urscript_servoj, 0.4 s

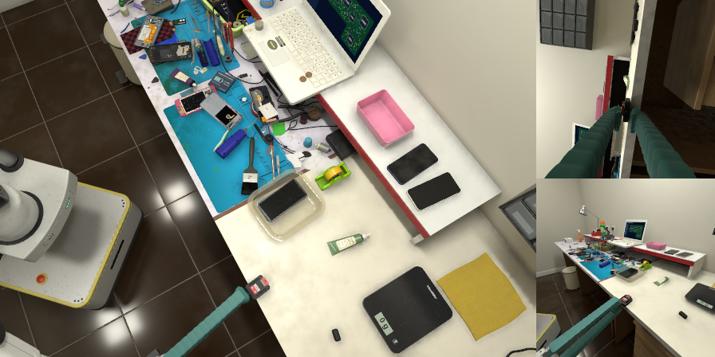R joints 31 47 111 -88 -89 112, 961 -60 8, 55 84 -1, 0 -1 -100, 18. Torso joints 164. Camera 1048 -115 1179, -8 35 -93, 96 27 1
servoj([0.5369, 0.8271, 1.9320, -1.5362, -1.5498, 1.9500])
rq_move(231)
set_torso([0.164])

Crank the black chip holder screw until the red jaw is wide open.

servoj([0.5345, 0.8592, 1.9398, -1.4920, -1.6184, 2.5509])
